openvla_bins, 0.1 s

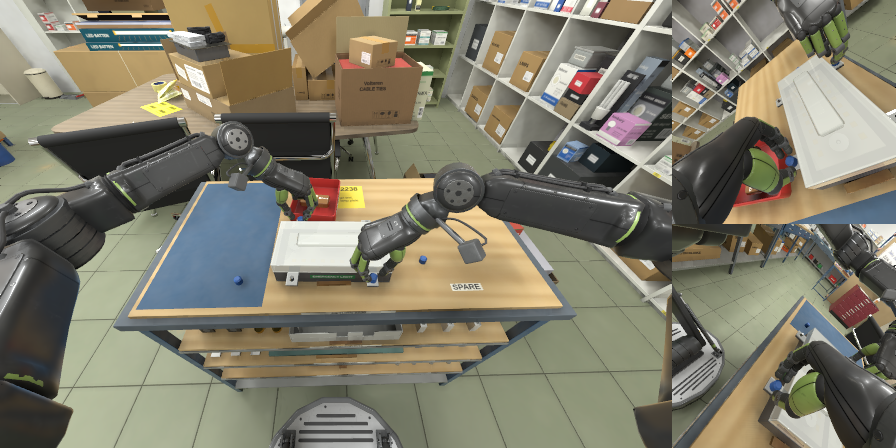R 80 98 482, -1 69 72, -99 9 -9, 17, tips 15 31 124, 24 63 126, 6 64 126, -10 41 65, -22 40 58. L -94 -24 598, 1 70 72, -99 10 -8, 18, tips 15 -31 124, 23 -63 125, 6 -64 125, -10 -41 63, -21 -38 57. Base. Head 0 46. Camera 499, 0 -69 -72

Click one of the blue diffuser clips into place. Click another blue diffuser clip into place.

128 128 128 128 128 128 52 128 128 128 128 128 128 128 128 128 128 128 128 128 127 129 128 128 128 128 128 128 49 128 128 128 128 128 128 128 129 128 128 128 128 128 128 128 128 128 128 128 128
